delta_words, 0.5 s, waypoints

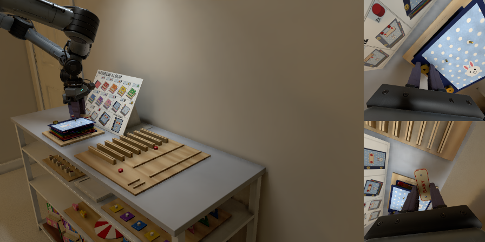R -460 405 1236, 0 100 0, -25 0 -97, 30. L -564 484 1447, 0 100 0, -19 0 -98, 22. Base. Camera 555, 0 34 94, 100 1 0

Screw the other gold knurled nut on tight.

R left 1 close 3 L right 0 cw 48 close 4 B500500500
